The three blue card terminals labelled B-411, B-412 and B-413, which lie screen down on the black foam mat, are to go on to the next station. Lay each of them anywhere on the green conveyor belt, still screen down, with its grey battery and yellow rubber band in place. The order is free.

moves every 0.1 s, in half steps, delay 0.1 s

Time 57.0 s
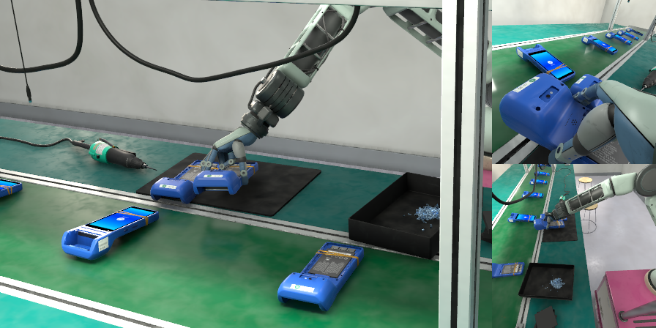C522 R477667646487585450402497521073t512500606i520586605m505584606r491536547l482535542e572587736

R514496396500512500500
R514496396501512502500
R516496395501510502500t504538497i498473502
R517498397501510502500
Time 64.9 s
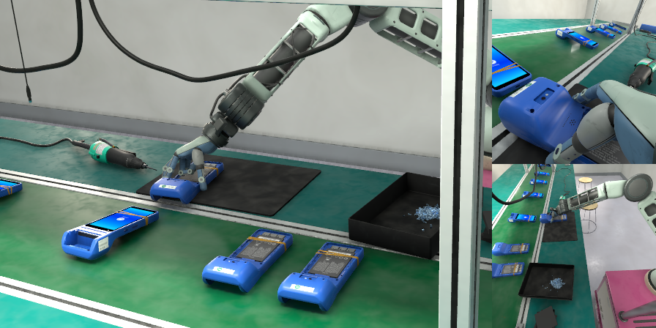C522 R452677670481585451405496530077t514496605i520586605m507584605r492534553l482533548e562597746

Rt499530501i499482503m498486500r500500498
Rt500536499i499479503m498483499r500500498l500500498
Rt500537499i499478503m499482499r500500498l500500498
Rr500500498
R502502499i498477503m499481500r500500498l500501498
hold
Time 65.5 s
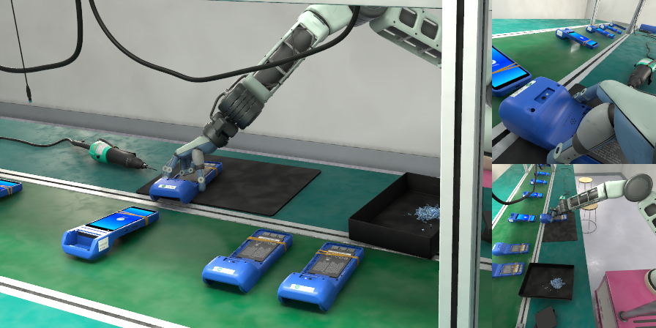C522 R452677670481585451405496530074t513498606i520586605m507584605r492534550l482533545e562598746

Rr500501498
hold
hold
R503484498
R503464498r500501499l500501499
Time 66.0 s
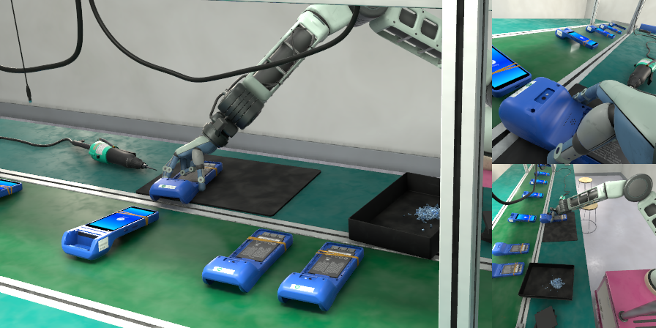C522 R452676670482585451405497530074t512499606i519586605m506584606r492535548l482534544e562597746

R502446499
R502446503
R504460502
hold
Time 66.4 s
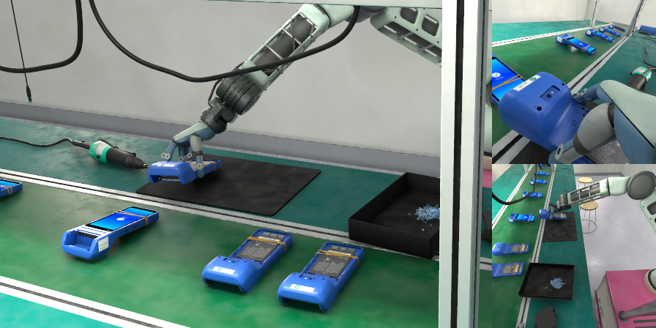C522 R452667670482585451405497530074t511499605i520586605m506584606r492536547l482535543e564595749

hold
hold
R514496484
R529498464t504534499i498476503
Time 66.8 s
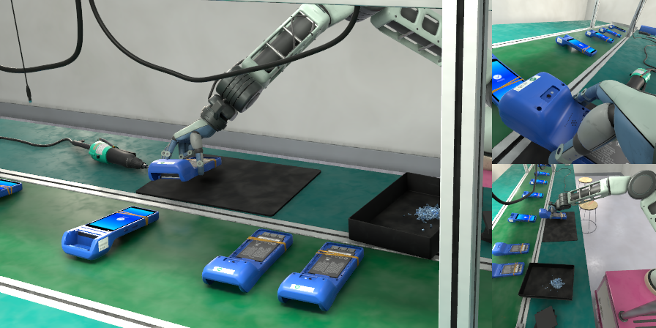C522 R453667669482585451405498530073t511499605i520586605m506584606r492536547l482535543e564594748

R542498442e513488465
R547498429e514492458
R546498413e510500449
R537498405
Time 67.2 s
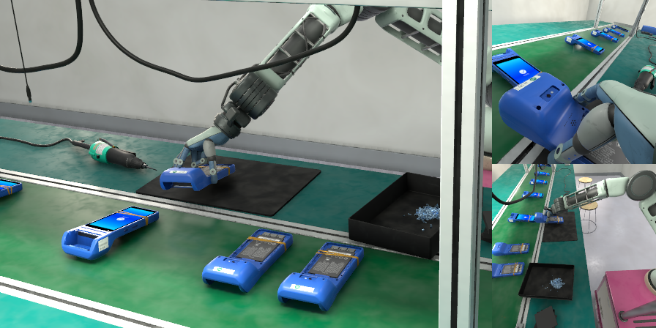C522 R462667654482585451405497530073t513498606i519586606m506583606r492536547l482535543e567593739

R523498399
R513498399
R509498399501498502500
R508496398
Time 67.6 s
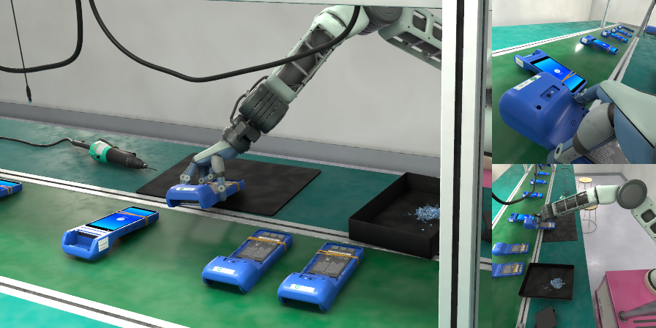C522 R466668631482585451404497530073t513498606i519586606m506583606r492536547l482535543e566601724

R505496400
R499498398
R492500398t501535499e491596416
R483500404
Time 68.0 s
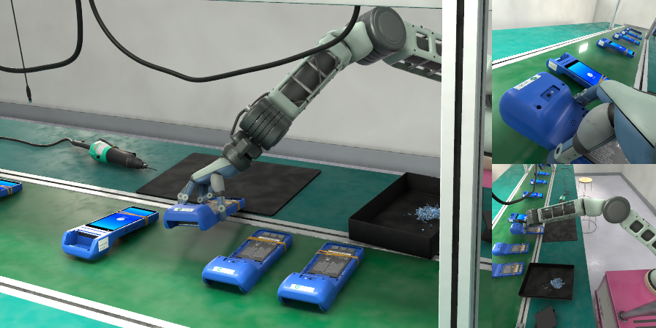C522 R466669609483585451404497529073t513498606i519586606m506583606r492536547l482535543e565617707

R481508422
R486514438
R491522468
R498526489
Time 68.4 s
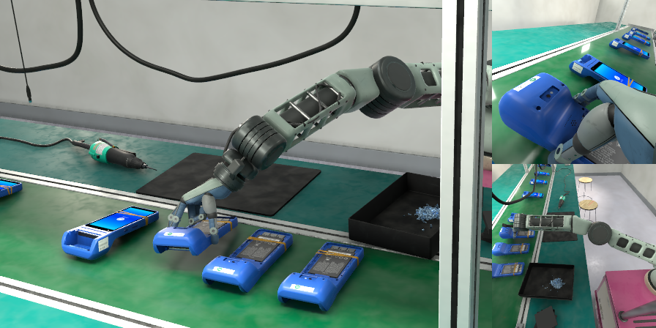C522 R463674595483585451404498529073t512498605i519585606m506583606r492536547l482535543e568640689

R498520504
R501518502
R501510502
hold
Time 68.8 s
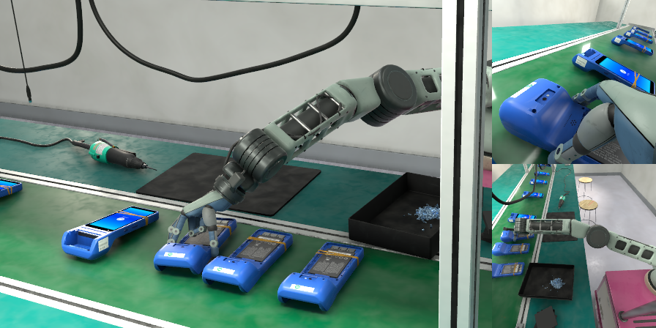C522 R462677595482585451404496529073t512498605i520585606m506583606r492536547l482535543e567640690

R503504501
hold
R503496501500500500500
hold
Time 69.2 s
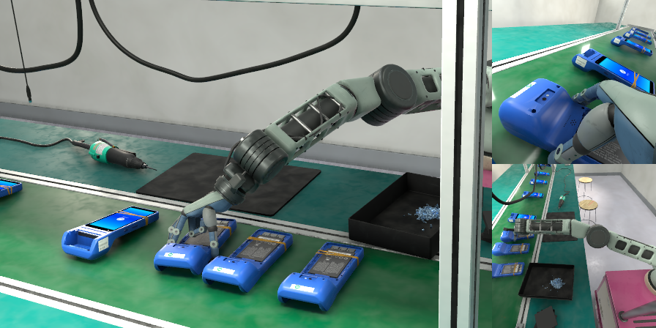C522 R462677595481585451405496530073t512498605i520584606m506583606r492536547l482535543e568640690

hold
R501496502
R503494501500500500500
Ri497476502m501482498
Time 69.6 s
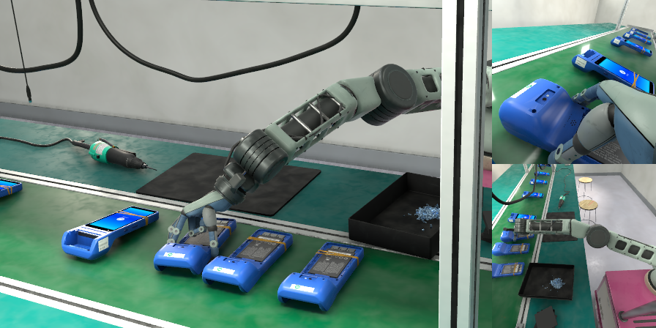C522 R462677595481585451405495530073t512498605i520584606m505583606r492536547l482535543e568640690

R503496501
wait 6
Rt502521501i498486502m501490499
Rt500503501i500498501m500498500
Rt500499500i500501500m500501500
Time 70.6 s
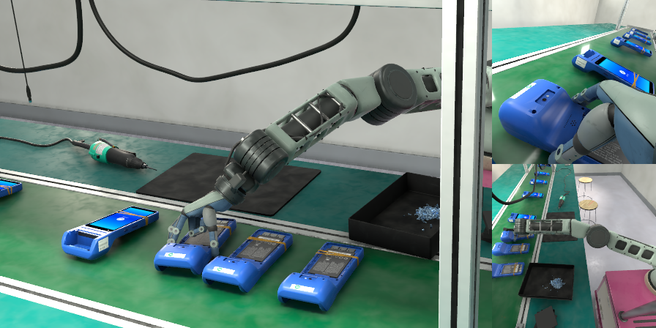C522 R462677595481585451405495530074t511498605i520584606m506583606r492536547l482535543e568640690

Rt500499500i500501500m500502501
Rm500501500
hold
R503494505t501500500m500501500
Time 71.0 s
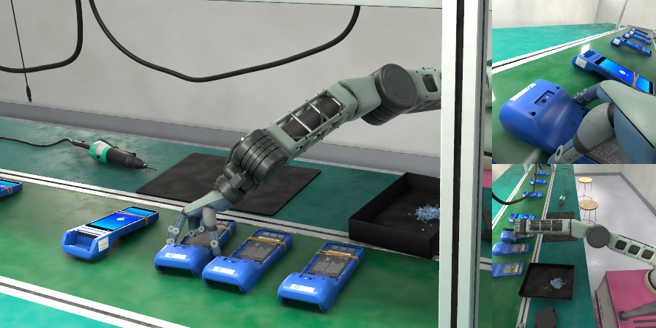C522 R462677595481585451405496530079t511494605i520586605m506586606r492536547l482535543e568640690

R509486518499498498500
R517476537m500502500
R525470558501500497500t500499500i500501500
R532472572t500497499i500502499m500502499r500499504l500499501
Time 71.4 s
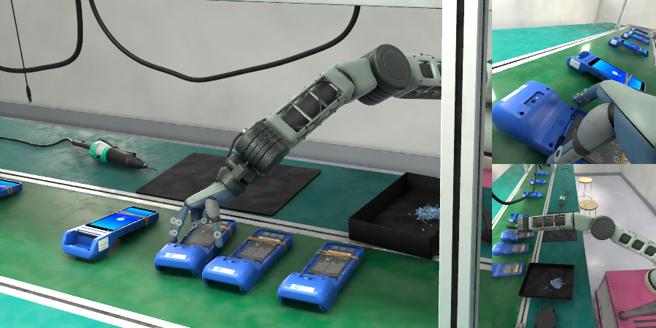C522 R465673602482585451404497529080t512494605i520586605m506587606r492536547l482535543e566624700

R538472585t501496499i500503499r500499503l500498505
R542472594500500500500r500498504l500499503e517390586
R542472592500502500500m500501500r500499504l500499502
R539466591497502499500l501499502
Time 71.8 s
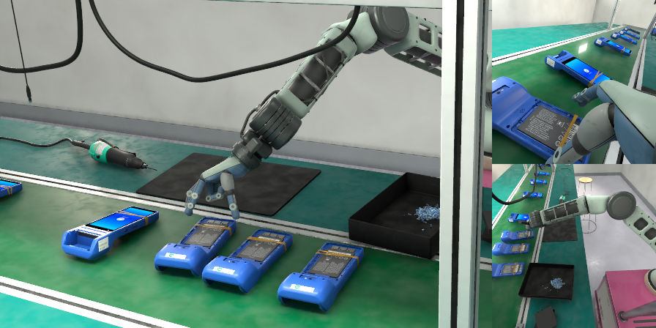C522 R473668622481585451405497530081t513491604i520588605m506589605r492534552l482533546e569600718

R540460588497504499500t500499500r500501503
R539456591498506501500r500500502l501499502
R539454587497506502500e548426560
R537456583496506500500l500500501
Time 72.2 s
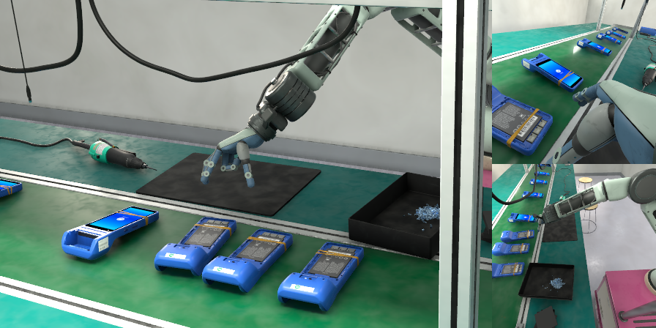C522 R481659641479583449406496534081t513490603i520589605m506589605r492534555l483532548e579582731

R536458579497506499500
R533462567498504501500
R525470553498504501500l500501501
R514482534
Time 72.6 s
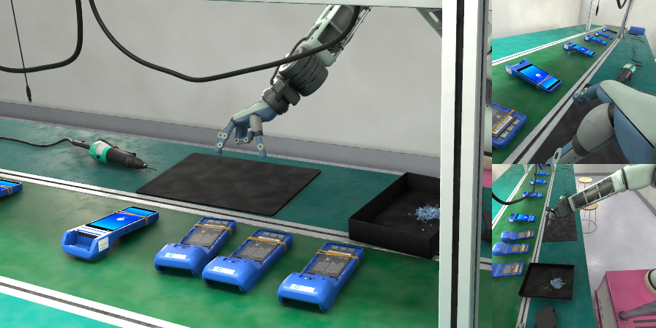C522 R487652656476582448407497537081t513490603i520589605m506589605r492534555l482532549e589571740

R508490516
hold
hold
hold
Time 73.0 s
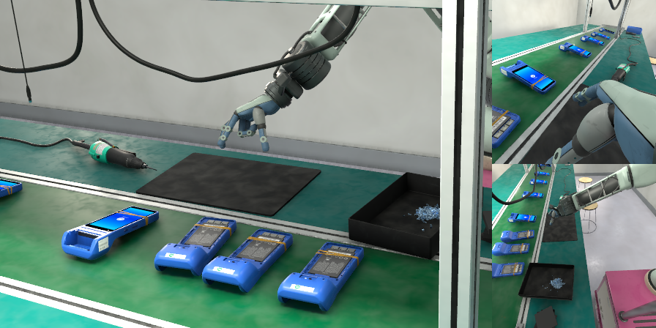C522 R488651658476582448407497538081t513490603i520589605m506589605r492533555l482533550e591570741

hold
hold
R503498501
hold
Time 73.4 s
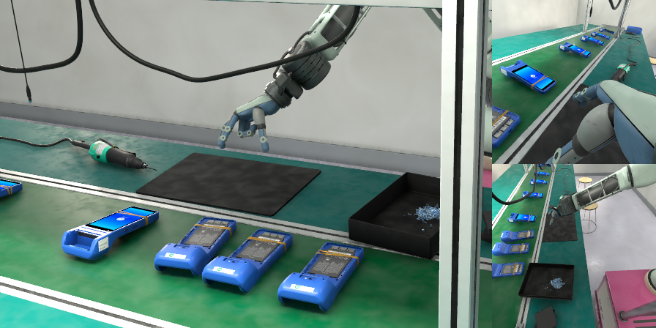C522 R488651658476582448407497538081t513490603i520589605m506589605r492533555l482533550e591570741

hold
hold
hold
hold
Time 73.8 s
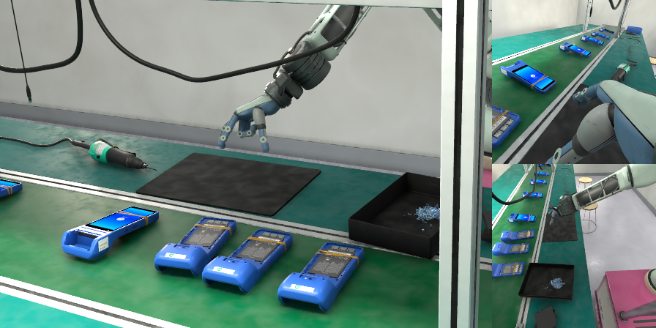C522 R488651658476582448407497538081t513490603i520589605m506589605r492533555l482533550e591570741

done
